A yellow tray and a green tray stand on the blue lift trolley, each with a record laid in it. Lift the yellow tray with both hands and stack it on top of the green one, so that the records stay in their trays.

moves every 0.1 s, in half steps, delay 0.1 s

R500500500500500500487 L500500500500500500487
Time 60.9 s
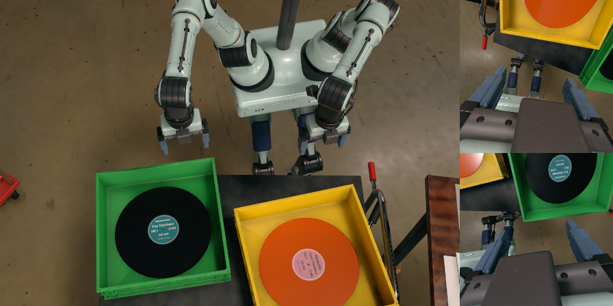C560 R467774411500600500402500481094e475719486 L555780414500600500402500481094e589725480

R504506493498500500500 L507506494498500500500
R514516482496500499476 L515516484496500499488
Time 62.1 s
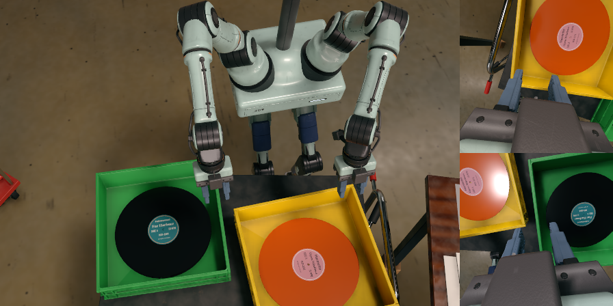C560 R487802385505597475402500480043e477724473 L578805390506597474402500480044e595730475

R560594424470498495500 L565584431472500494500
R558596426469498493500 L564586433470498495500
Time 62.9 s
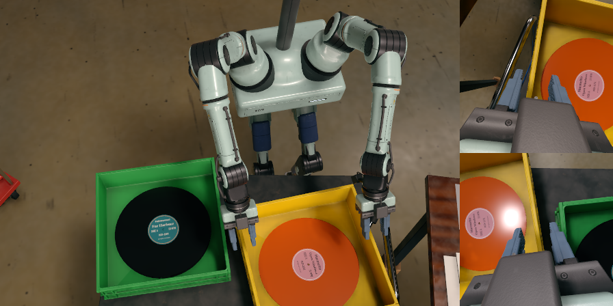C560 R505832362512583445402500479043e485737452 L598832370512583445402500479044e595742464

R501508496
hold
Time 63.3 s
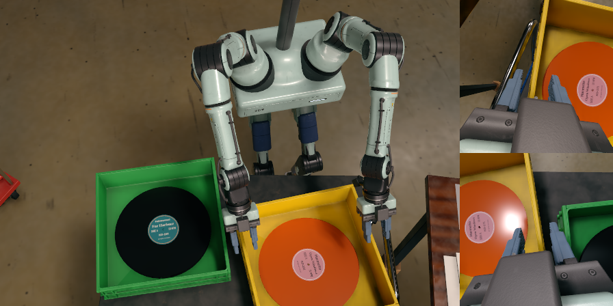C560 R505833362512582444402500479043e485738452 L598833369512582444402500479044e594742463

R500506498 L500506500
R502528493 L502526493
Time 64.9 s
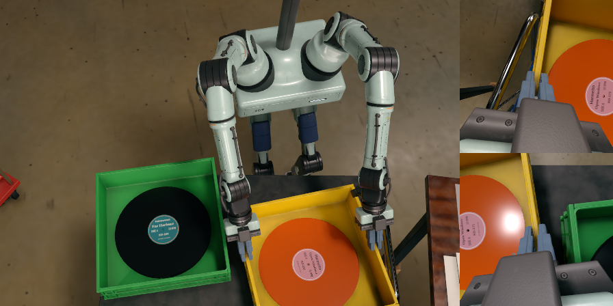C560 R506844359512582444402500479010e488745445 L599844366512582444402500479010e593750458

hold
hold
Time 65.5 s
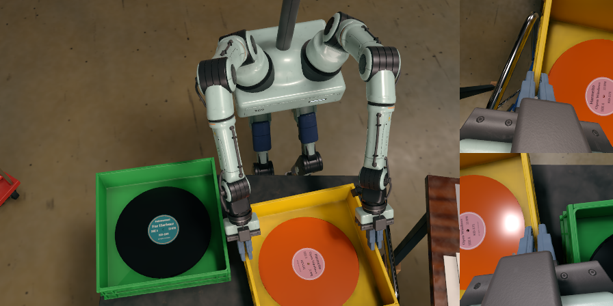C560 R506841359512582445402500479010e487744447 L599841366512583445402500479010e594748459

R490378502 L490378500
R487366505 L486364503
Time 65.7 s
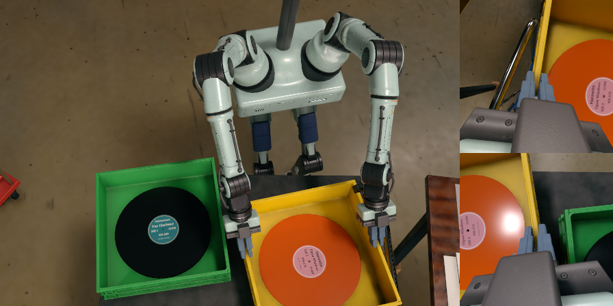C560 R505832359512582444402500479010e485740451 L598832366512582445402500479010e595744462

R483374506 L483374504
R483392506 L481392505
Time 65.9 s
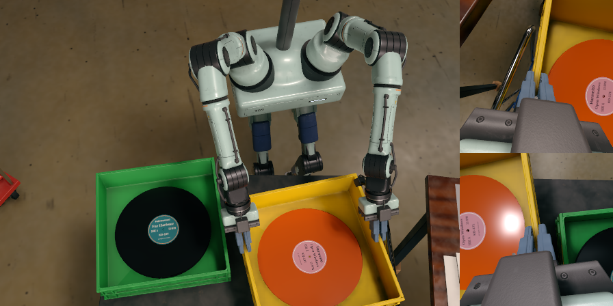C560 R504824359512582445402500479010e483737453 L598824367512583445402500479010e596741464

R485430506 L484430504
R492464502
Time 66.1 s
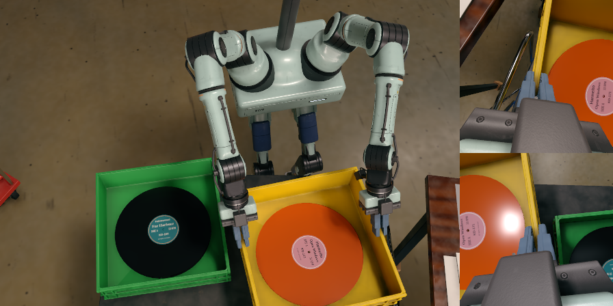C560 R503814360512582444402500479010e481733458 L596814367512582444402500479010e597737468

hold
hold
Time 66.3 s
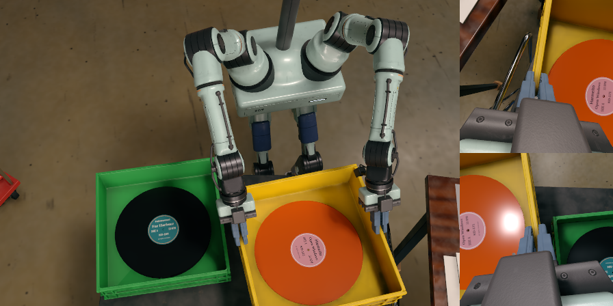C560 R502813360512582444402500479010e481733459 L595813367512582444402500479010e597736469

hold
hold
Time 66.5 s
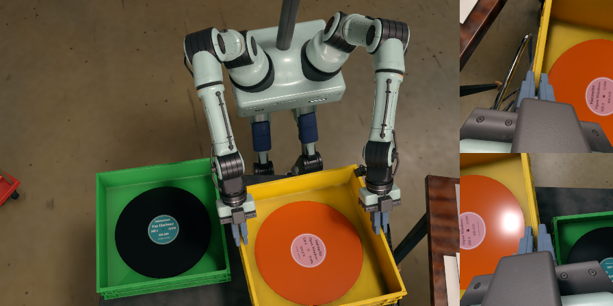C560 R502813360512582444402500479010e481733459 L595813367512582444402500479010e597736469

hold
R489496505 L488496503
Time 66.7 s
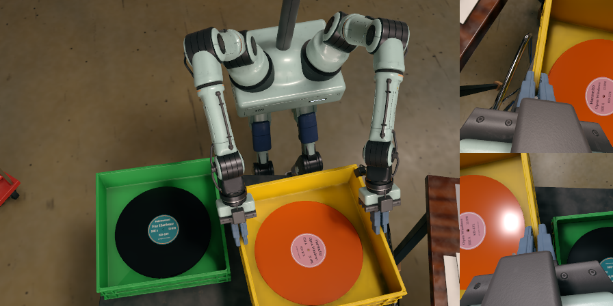C560 R502813360512582444402500479010e481733459 L595813367512582444402500479010e597736469

R473494509 L473494507
R443494518 L442494514
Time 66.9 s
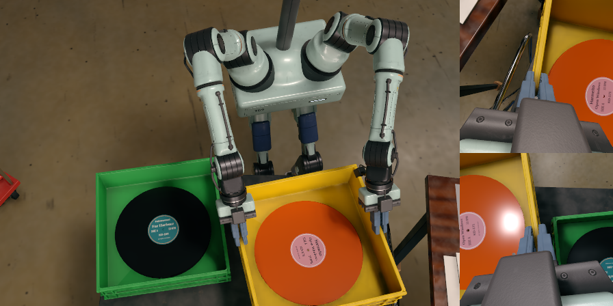C560 R501813360512582444402500479010e480732459 L594813367512582444402500479010e596736469

R413492525500502500500 L414492521496502501500
R391494533 L391494526
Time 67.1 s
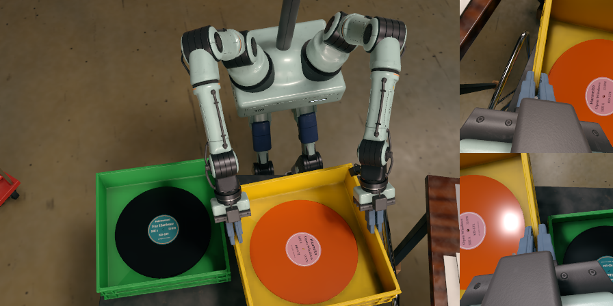C560 R497813361512582444402500479010e479732460 L590813368512582444402500479010e595735469

R377494536 L377494528
R372496539500504500500 L371496529498504500500
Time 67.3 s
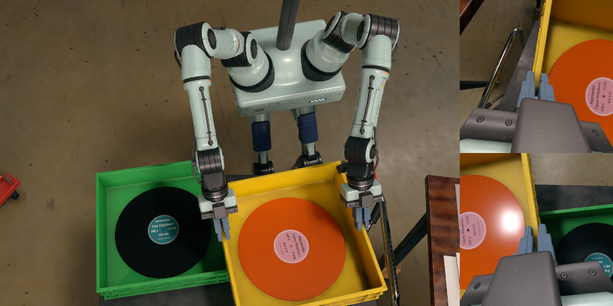C560 R488813364512582444402500479010e475731463 L581813370512582444402500479010e590734470

R369496538 L369496530
R369496538500504502500 L369496530496504501500e436498507
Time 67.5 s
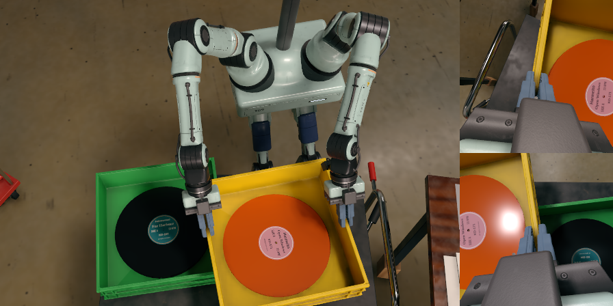C560 R477813367512582443402501480010e471731466 L570813373512582444402500480010e584733471

R367496538 L369496530e436502507
R367496538500504502500 L369496530496504501500e434506506
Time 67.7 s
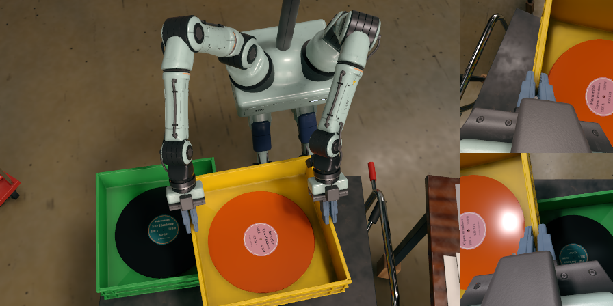C560 R464812370511582443402500481010e465731470 L557813376511582444402500481010e576733472

R368498540 L369496530e430510507
R368500540500504502500 L369496530498504500500e428512507
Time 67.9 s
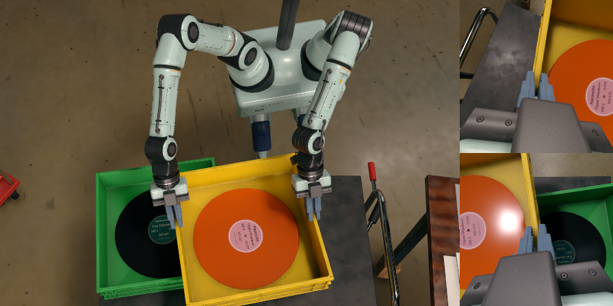C560 R453812373511582443402500481010e462732473 L546813378510582443402500482010e571734472

R367500538 L369498530
R367500538500504502500 L369498530496504501500
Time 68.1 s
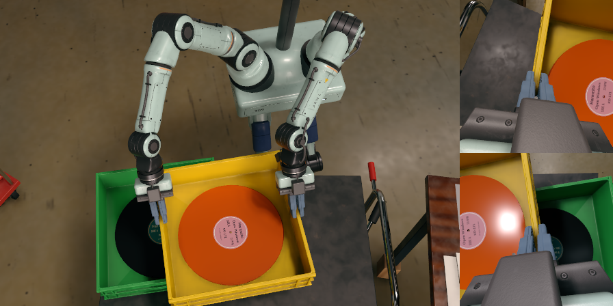C560 R442813376511582443402500482010e459733474 L536813380510582444402500482010e565735473

R367500538 L369500530496504501500
R370500540500504500500e450532514 L369500530
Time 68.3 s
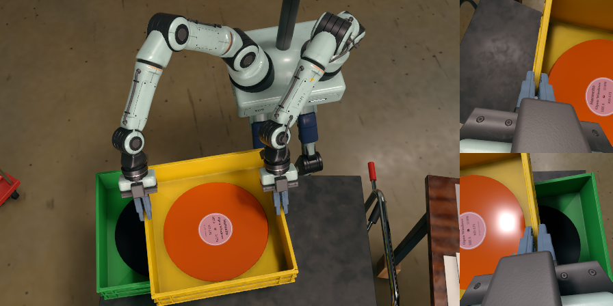C560 R432813379510581443402500483010e455735475 L525813383510582443401500483010e559737473

R368500540 L369500530498504500500
R370502540500504502500 L369500530496504501500
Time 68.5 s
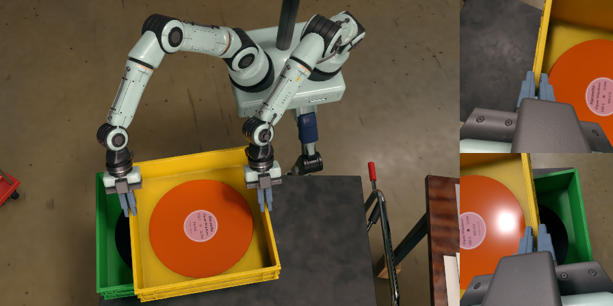C560 R421813382510581443401500483010e451738476 L514813385509582443401500484010e552740474

R371504537500504502500 L371504529496504501500
R379506536 L381506527496504501500
